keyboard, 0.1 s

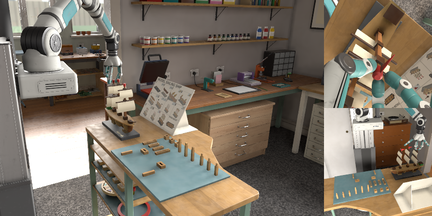R -288 402 1743, 0 100 0, 97 0 25, 18, tips 0 -17 146, 112 -36 130, 10 14 146, -10 14 147, -113 -37 129. Base. Camera 703, 0 31 95, 100 -2 0

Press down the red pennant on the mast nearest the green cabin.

> x8 thumb 0 1 0 ring 1 -1 0
